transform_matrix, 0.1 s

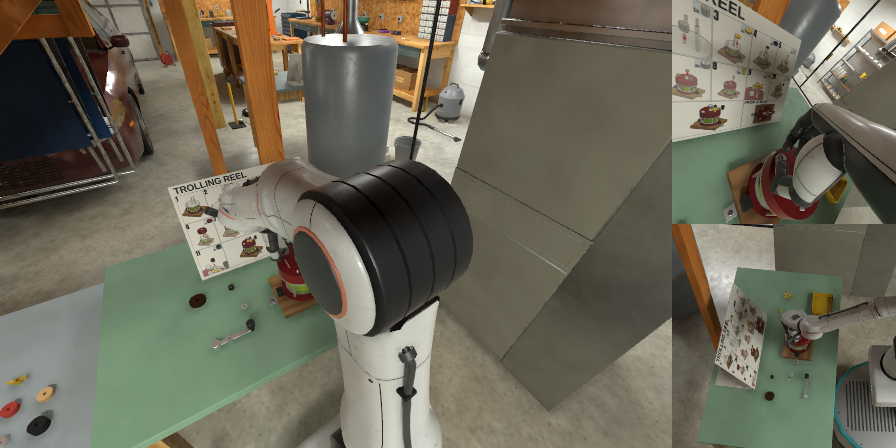R 580 -105 139, 1 -3 -100, 55 -84 3, 6, tips 25 47 155, 25 87 156, 9 61 105, -14 57 94, -31 55 84. Base. Camera 12 108 722, 64 -43 -63, -56 -83 0
matrix: 0.836 0.548 0.008 0.580 0.548 -0.836 -0.034 -0.105 -0.012 0.033 -0.999 0.139; gripper: 0.006; thumb: 0.025 0.047 0.155; index: 0.025 0.087 0.156; middle: 0.009 0.061 0.105; ring: -0.014 0.057 0.094; little: -0.031 0.055 0.084
base: 0.000 0.000 0.000

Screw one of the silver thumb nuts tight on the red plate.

matrix: 0.615 0.788 0.035 0.581 0.789 -0.614 -0.024 -0.105 0.003 0.042 -0.999 0.139; thumb: 0.025 0.046 0.155; little: -0.030 0.056 0.084
